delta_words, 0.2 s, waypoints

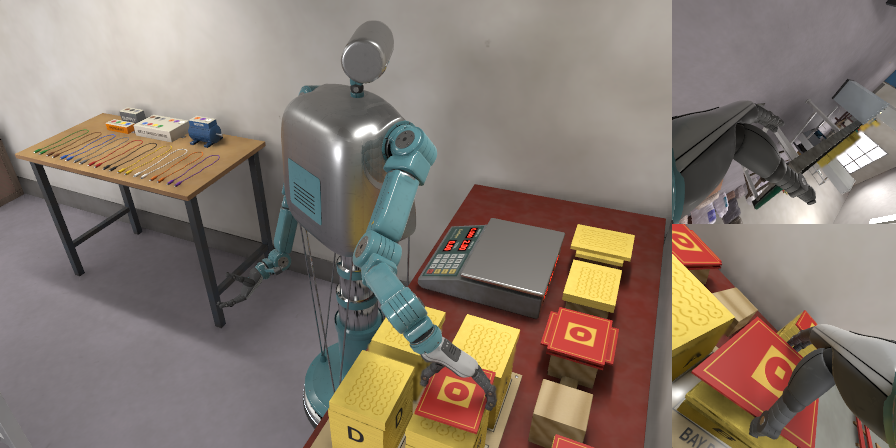R 183 914 764, 1 100 -4, 90 -2 -43, 96, tips 16 -20 118, 21 114 120, 4 114 121. L -457 1194 1475, -78 -39 -49, 32 -92 23, 96, tips 15 12 123, 21 -106 124, 4 -106 125. Base. Camera 1933, -4 54 84, 100 7 0

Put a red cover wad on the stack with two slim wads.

R left 10 down 22 near 7 cw 2t500502501i500496502m500498500 B500500500
